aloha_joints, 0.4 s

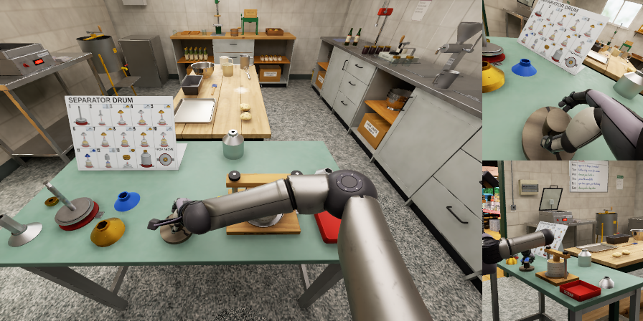R joints 100 9 72 108 -132 -50 119, 410 225 51, -11 47 -88, 98 22 0, 55, tips 12 5 104, 20 73 105, 6 73 105, -9 34 55. Torso joints 723. Base. Camera 128 12 554, 75 4 -66, 5 -100 1
[1.751, 0.151, 1.261, 1.888, -2.299, -0.875, 2.071, 0.68, 0.012, 0.005, 0.104, 0.020, 0.073, 0.105, 0.006, 0.073, 0.105, -0.009, 0.034, 0.055, 0.723, 0.000, 0.000, 0.000]

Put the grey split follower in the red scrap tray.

[1.732, 0.147, 1.247, 1.884, -2.331, -0.871, 2.087, 0.68, 0.012, 0.005, 0.104, 0.020, 0.073, 0.105, 0.006, 0.073, 0.105, -0.009, 0.034, 0.054, 0.723, 0.000, 0.000, 0.000]
